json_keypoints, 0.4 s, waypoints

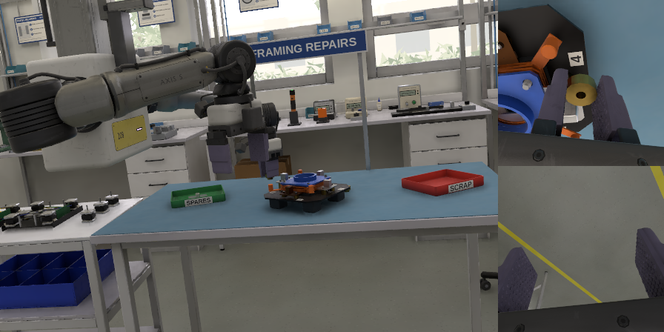R 470 -400 257, 0 0 -100, 47 88 0, 94. L 407 243 104, 1 0 -100, -65 76 0, 26. Base. Camera 677 -1312 412, -21 96 -18, 98 19 -12
{"right": {"points": [469.8, -400.5, 376.9, 443.1, -450.3, 256.7, 496.9, -349.7, 257.2]}, "left": {"points": [405.9, 243.0, 223.5, 391.5, 260.4, 103.4, 421.7, 225.3, 103.7]}, "base": [0.0, 0.0, 0.000]}

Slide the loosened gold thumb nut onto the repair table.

{"right": {"points": [469.8, -400.7, 377.0, 443.1, -450.5, 256.8, 496.9, -350.0, 257.2]}, "left": {"points": [352.2, 274.5, 165.2, 349.1, 283.5, 45.2, 355.7, 264.6, 45.2]}, "base": [0.2, -0.1, 0.000]}
